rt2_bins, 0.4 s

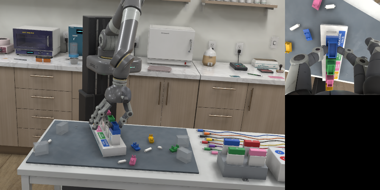R 606 -242 142, -1 -7 -100, -22 -97 7, 22, tips 0 -24 175, 30 94 176, 0 21 178, -30 98 176. Base. Camera 1775 -869 697, -80 52 -30, 53 85 6

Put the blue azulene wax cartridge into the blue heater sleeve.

0 128 130 146 128 128 132 154 128 113 129 128 143 120 128 145 128 128 145 117 128 128 128
